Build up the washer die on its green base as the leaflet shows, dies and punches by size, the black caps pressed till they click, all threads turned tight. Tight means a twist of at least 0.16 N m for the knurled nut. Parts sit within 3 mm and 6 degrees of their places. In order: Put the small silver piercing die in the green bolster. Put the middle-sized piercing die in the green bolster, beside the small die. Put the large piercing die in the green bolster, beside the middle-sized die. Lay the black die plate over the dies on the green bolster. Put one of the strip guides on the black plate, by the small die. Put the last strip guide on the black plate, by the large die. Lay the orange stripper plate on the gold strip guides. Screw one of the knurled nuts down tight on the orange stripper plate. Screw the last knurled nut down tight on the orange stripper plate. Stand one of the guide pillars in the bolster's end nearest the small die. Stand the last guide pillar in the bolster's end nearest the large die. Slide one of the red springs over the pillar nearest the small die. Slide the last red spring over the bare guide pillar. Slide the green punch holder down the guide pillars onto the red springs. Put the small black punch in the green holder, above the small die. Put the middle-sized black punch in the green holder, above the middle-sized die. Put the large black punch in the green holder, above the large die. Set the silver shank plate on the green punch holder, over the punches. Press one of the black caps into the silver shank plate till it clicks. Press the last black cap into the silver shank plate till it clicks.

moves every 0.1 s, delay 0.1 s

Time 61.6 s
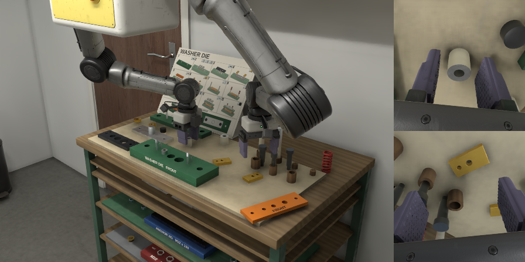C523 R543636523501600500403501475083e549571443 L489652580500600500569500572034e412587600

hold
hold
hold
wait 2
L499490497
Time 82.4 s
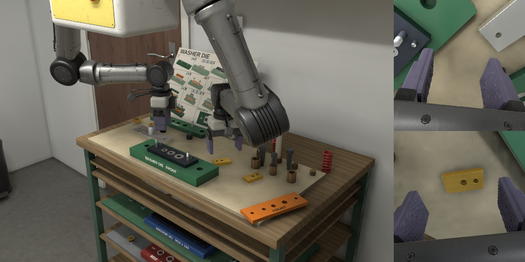C523 R518645546501600500403501475083e533588467 L466636580500600499503501600056e385586594

L481510560500466500500
R501499500 L482510560500466500500
L482511560501466500500
L483511557501468500500
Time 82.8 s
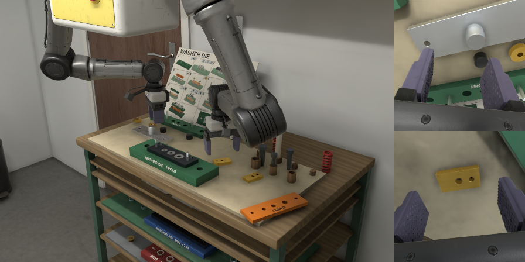C523 R517645546501600500403501475083e533588467 L459639602500600499460501592056e379583596

L486510545501475500500
L490508532500482500500
L495505516500491500500
hold
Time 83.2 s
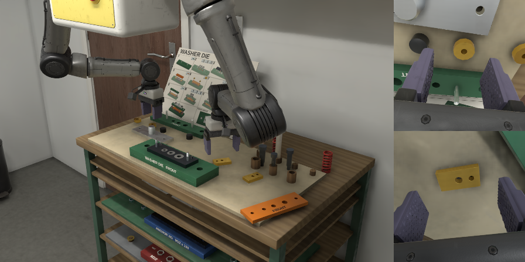C523 R517645547500600500403501475083e533588467 L453644623500600499428500569056e377582597

L500500500501500500500
hold
R500502500
R501509500
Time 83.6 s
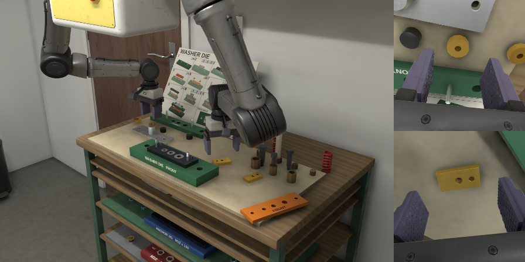C523 R517645546500600500403501475083e533588467 L453644623500600500427500569056e377582597

R501516501500501501500
R500520501
R500520500
R499516500
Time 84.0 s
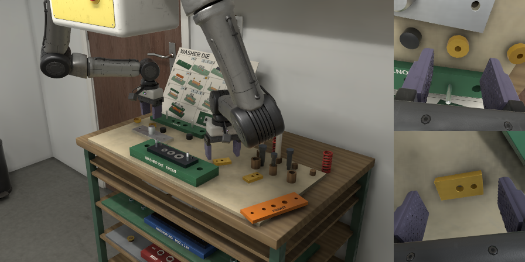C523 R518652547500600500403500476083e532589468 L453644623500600500427500569056e377582597

R500511500
R500505500
hold
hold
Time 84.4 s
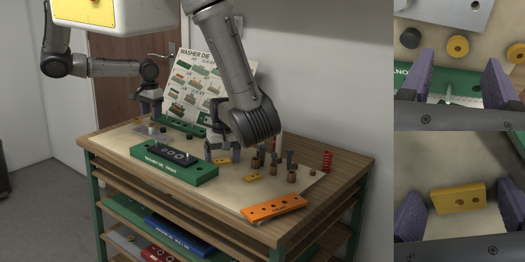C523 R518656547500600500403500476083e531589469 L453644623500600500427500569056e377582597

R500500500500500500464
hold
hold
hold
hold
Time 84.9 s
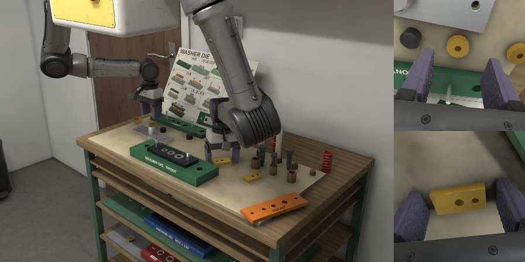C523 R518656547500600500403500476070e531589469 L453644623500600500427500569056e377582597

hold
hold
hold
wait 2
Re507498503
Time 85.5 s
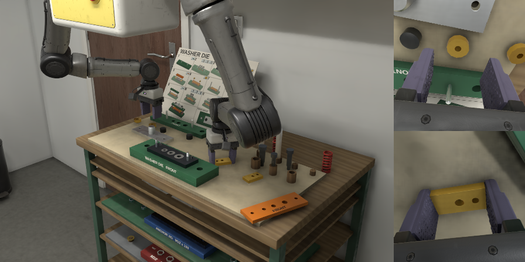C523 R518656547500600500403500476056e531589469 L453644623500600500427500569056e377582597

Re516494506
Re522491508
Re523490510
Re522489510
